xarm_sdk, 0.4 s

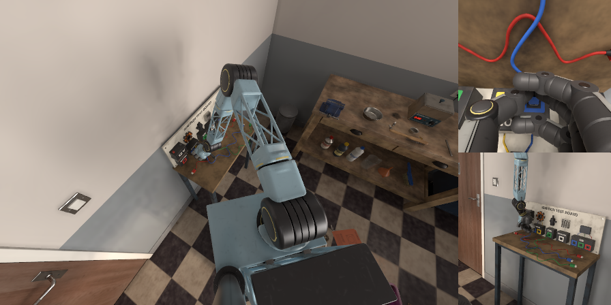R 698 270 60, 38 40 -83, -72 69 0, 1, tips 0 -14 177, 30 -16 151, 0 11 178, -30 -20 146. Base. Head -13 58. Camera 6 187 1139, 51 -11 -85, -22 -98 0
arm.set_servo_cartesian([697.6, 269.7, 59.9, 179.9, 33.8, -133.9])
arm.set_gripper_position(6)
arm.move_thumb(0.0, -13.9, 176.9)
arm.move_index(30.3, -16.4, 151.4)
arm.move_middle(0.0, 10.6, 177.6)
arm.move_ring(-30.3, -19.5, 145.6)
base.move(0.0, 0.0, 0.0)
head.move(-12.7, 58.5)

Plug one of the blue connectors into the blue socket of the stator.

arm.set_servo_cartesian([709.7, 282.4, 60.6, 180.0, 34.2, -133.9])
arm.set_gripper_position(0)
arm.move_thumb(0.0, -12.6, 175.3)
arm.move_index(30.3, -16.2, 151.6)
arm.move_middle(0.0, 6.6, 176.1)
base.move(-0.1, 0.0, 0.0)
